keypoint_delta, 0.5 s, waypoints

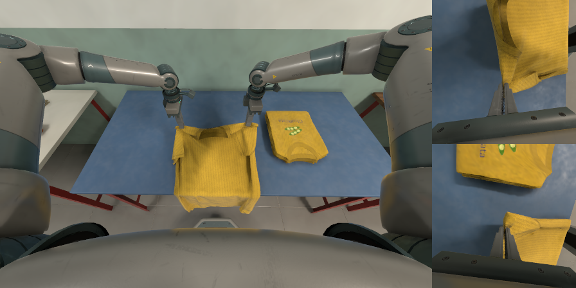R 165 556 501, 0 100 -1, 1 -1 -100, 5. L -176 559 488, 1 100 -1, 1 -1 -100, 4. Base. Head 0 56. Camera 716, 0 83 55, 100 0 0

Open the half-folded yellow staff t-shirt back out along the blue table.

R500503504500499498500500508 L500502503500500507500499498 B500500500 E501500
